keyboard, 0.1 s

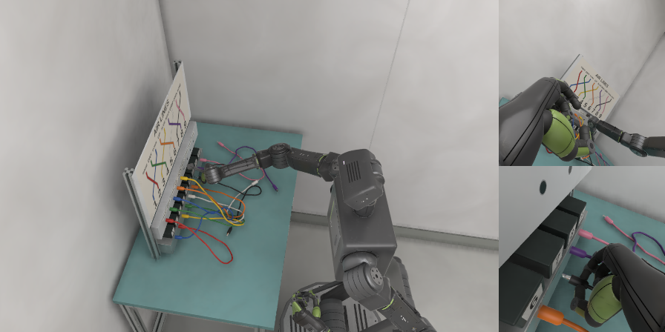R -240 1708 1344, -37 93 6, 19 2 98, 2, tips 19 34 106, 18 57 108, 6 45 62, -10 43 56, -23 42 51. L 161 1497 694, -8 -9 99, 87 49 11, 17, tips 17 -25 106, 17 -69 108, 6 -44 75, -10 -40 66, -21 -39 59. Base. Camera 1746, -1 77 64, 100 2 0

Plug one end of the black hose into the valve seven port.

R> a1 x2
